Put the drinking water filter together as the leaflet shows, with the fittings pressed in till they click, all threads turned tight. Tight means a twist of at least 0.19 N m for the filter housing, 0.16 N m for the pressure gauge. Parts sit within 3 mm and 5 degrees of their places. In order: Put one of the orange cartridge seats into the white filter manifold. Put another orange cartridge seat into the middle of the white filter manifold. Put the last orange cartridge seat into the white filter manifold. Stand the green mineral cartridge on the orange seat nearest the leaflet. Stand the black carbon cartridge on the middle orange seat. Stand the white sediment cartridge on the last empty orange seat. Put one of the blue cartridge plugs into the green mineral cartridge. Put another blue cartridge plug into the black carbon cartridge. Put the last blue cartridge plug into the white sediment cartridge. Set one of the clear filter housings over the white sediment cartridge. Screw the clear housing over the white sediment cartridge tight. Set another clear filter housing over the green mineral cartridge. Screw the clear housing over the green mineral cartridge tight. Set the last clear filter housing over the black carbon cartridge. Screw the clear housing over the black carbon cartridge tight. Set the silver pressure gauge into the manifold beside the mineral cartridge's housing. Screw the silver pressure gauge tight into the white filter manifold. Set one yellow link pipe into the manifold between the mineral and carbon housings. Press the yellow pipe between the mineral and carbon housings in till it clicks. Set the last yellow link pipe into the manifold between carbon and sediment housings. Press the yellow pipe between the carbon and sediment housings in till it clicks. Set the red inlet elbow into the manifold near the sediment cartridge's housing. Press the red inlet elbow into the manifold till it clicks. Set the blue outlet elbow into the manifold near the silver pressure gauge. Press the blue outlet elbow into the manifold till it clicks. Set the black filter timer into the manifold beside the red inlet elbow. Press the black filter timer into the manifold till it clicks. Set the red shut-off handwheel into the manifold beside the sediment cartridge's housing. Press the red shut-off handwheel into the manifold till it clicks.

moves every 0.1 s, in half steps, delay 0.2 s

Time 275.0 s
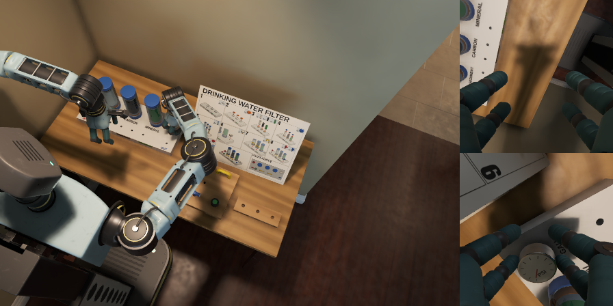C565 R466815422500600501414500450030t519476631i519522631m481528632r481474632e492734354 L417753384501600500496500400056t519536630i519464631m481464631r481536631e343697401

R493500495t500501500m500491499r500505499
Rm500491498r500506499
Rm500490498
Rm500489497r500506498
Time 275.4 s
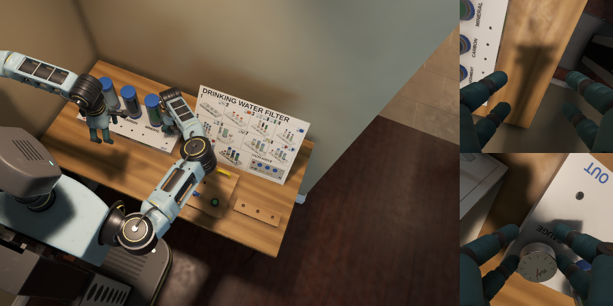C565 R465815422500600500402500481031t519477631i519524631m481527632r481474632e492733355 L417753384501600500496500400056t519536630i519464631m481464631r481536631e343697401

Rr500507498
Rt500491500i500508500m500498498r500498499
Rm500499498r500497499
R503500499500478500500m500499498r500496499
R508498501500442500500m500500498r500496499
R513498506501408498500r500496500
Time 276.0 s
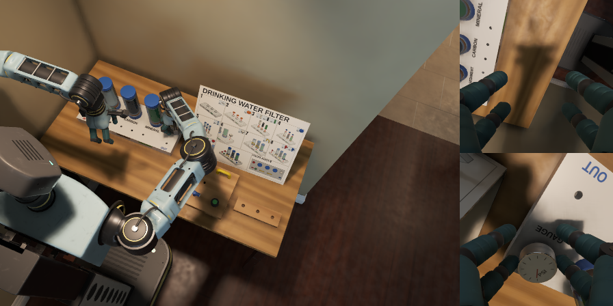C565 R465815422499600500402500479045t519469631i519531631m481529631r481472631e491733355 L417753384501600500496500400056t519536630i519464631m481464631r481536631e343697401

R517498507501388498500m500501499
R515498511500380500500m500501500
R512498512500378500500m500501501
R509498510500398500500m500502501
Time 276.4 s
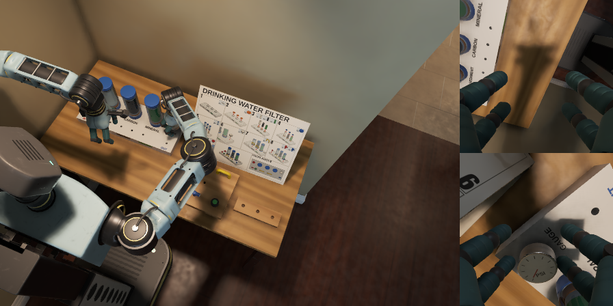C565 R467815423500600500422500437047t519468631i519532631m481529630r481468631e491734355 L417753384501600500496500400056t519536630i519464631m481464631r481536631e343697401

R504498506501434498500m500502501
R501498503
hold
hold
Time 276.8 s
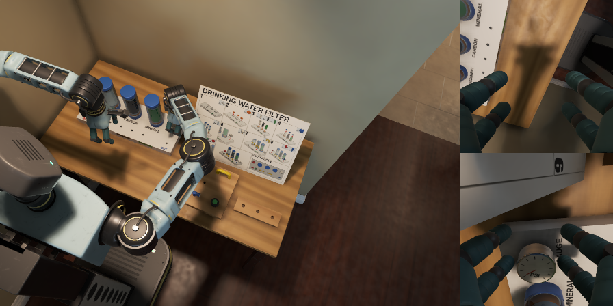C565 R468815425500600500464500407047t519468631i519532631m481531631r481468631e490735355 L417753384501600500496500400056t519536630i519464631m481464631r481536631e343697401

R501500498500500500500
hold
hold
R499498497t500505500i500495500m500495500r500505500
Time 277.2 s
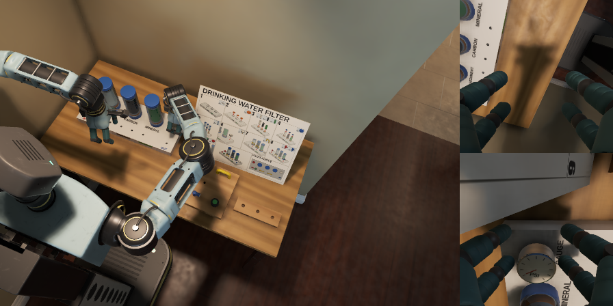C565 R469815425500600500466500406047t519468631i519532631m481531631r481468631e490736355 L417753384501600500496500400056t519536630i519464631m481464631r481536631e343697401

hold
Rt500505500i500495500
Rt500505500i500495500m500495500r500504500
R497498497500510500500i500496500m500500501r500504500
R496498494500526500500t500507498i500488497m500489498r500511498
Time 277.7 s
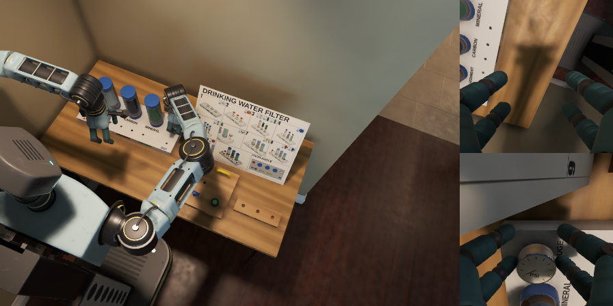C565 R469815425500600500466500406038t519473631i519527631m481528631r481472631e490736355 L417753384501600500496500400056t519536630i519464631m481464631r481536631e343697401

R495498491500554500500t500515494i500476491m500475491r500525492
R493498486500580500500t500518493i500472488m500468487r500531488
R489498484502600501500t500495502i500507502m500497500r500503500
R487498486502608501500i500517506m500497500
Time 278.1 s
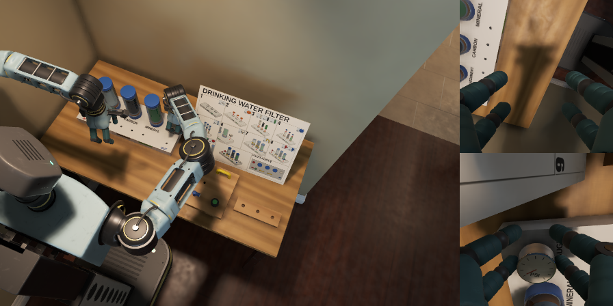C565 R468815424500600500444500417002t519488627i519506625m481526631r481475631e491735355 L417753384501600500496500400056t519536630i519464631m481464631r481536631e343697401

R483498488500612500500m500496500r500503500e497490501
R484500491500608500500m500494499r500505500e495490502
R488500493500578500500m500493499
R493500497500544500500m500492499r500505499
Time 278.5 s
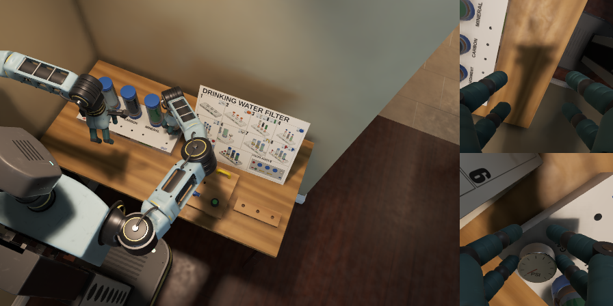C565 R466815422500600500407500463029t519477631i519522631m481528632r481474632e491734355 L418753384501600500496500400056t519536630i519464631m481464631r481536631e343697401

Rm500491499r500506499
hold
Rm500490498r500507499
Rm500489498r500507498
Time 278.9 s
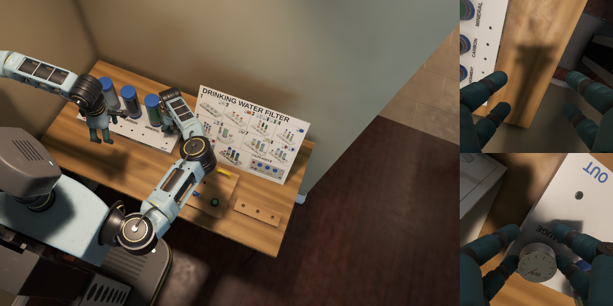C565 R465815422500600500402500481030t519476631i519523631m481527632r481474632e491733355 L417753384501600500496500400056t519536630i519464631m481464631r481536631e343697401

Rt500491500i500509500m500498498r500498499
R501500498m500499498r500497499
R504500500500478500500t500493500m500500498r500496499
R510498502500442500500m500500499r500496499
R514498504500408500500m500500499r500496500
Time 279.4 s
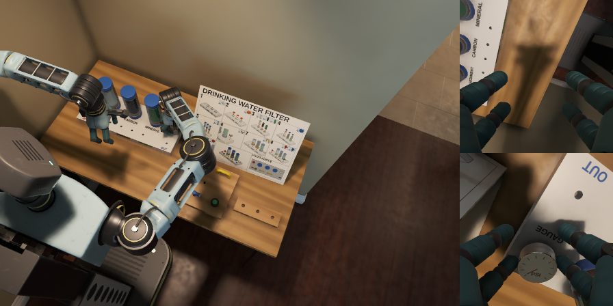C565 R465815422500600500402500479046t519469631i519530631m481529631r481472631e491733355 L417753384501600500496500400056t519536630i519464631m481464631r481536631e343697401

R515498506500388500500m500500499
R513498510500380500500m500501500
R512498512500378500500
R509498510500398500500m500502501
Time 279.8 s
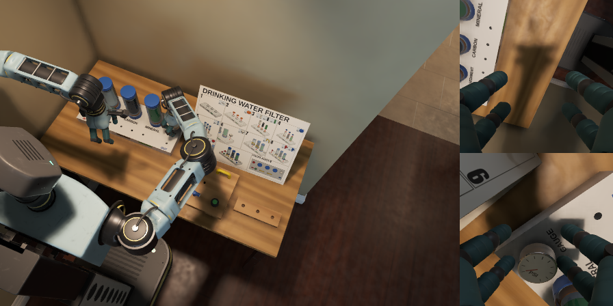C565 R467815423500600500427500431047t519468631i519532631m481529630r481468631e491734355 L417753384501600500496500400056t519536630i519464631m481464631r481536631e343697401

R506500507500434500500m500502501
hold
hold
R499498497
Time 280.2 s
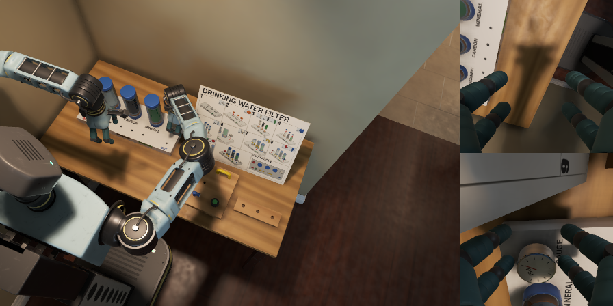C565 R469815425499600500465499406047t519468631i519532631m481532631r481468631e490736355 L417753384501600500496500400056t519536630i519464631m481464631r481536631e343697401

hold
Rt500505500i500495500m500495500r500505500
hold
Rt500505500m500495500
Rt500505500i500495500m500495500r500505500
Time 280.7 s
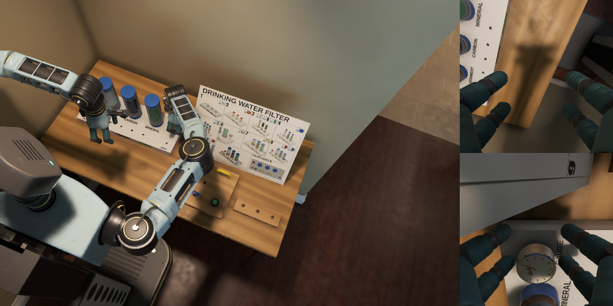C565 R469815425499600500466500406041t519471631i519529631m481529631r481471631e490736355 L417753384501600500496500400056t519536630i519464631m481464631r481536631e343697401

Rt500504499i500495499m500495499r500505499
R499498497500510500500t500513496i500481494m500480494r500520494
R498498495500524500500t500521491i500468486m500466485r500534485
R493498491500554500500t500519492i500471486m500465484r500534485
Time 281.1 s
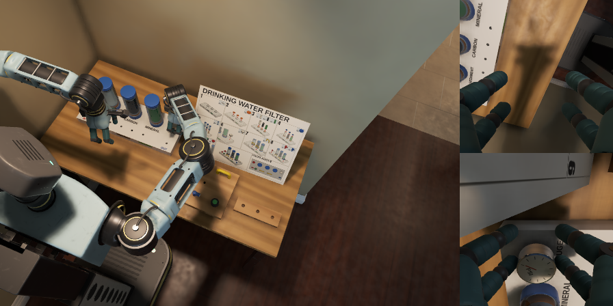C565 R469815425499600500465500406027t519478630i519522630m481526631r481474631e490736355 L417753384501600500496500400056t519536630i519464631m481464631r481536631e343697401

R490498487501580498500t500491503i500512504m500498500r500502500
R487498486501600498500t500485506m500497500r500502501
R487498486502610501500i500520508r500503501
R483498488502612501500m500495500
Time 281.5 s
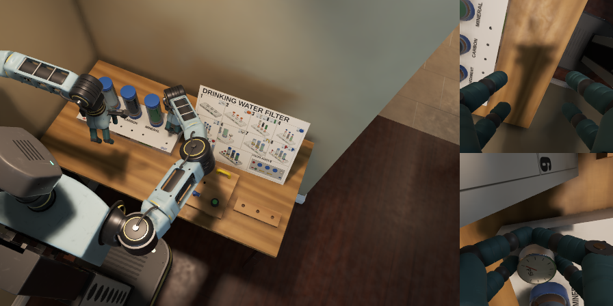C565 R468815424500600500439500421006t519486628i519508626m481527631r481474631e491735355 L418753384501600500496500400056t519536630i519464631m481464631r481536631e343697401

R484500491500608500500m500494500r500505500e495490502
R487500494500578500500m500493499r500505499
R493500497500546500500m500492499r500506499
Rm500491499
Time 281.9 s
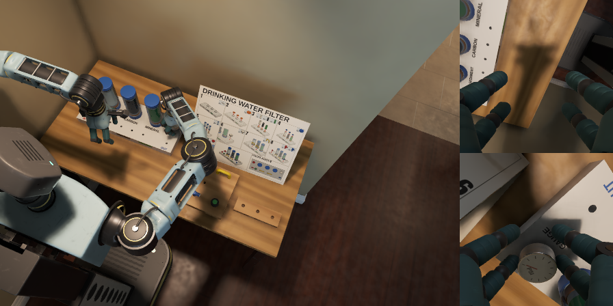C565 R465815422500600500403500474030t519477631i519523631m481528632r481474632e491733355 L418753384501600500496500400056t519536630i519464631m481464631r481536631e343696401

Rm500490498
Rm500490498r500507498
Rm500489498
R500500500500498500500t500491500i500509500m500498498r500498498
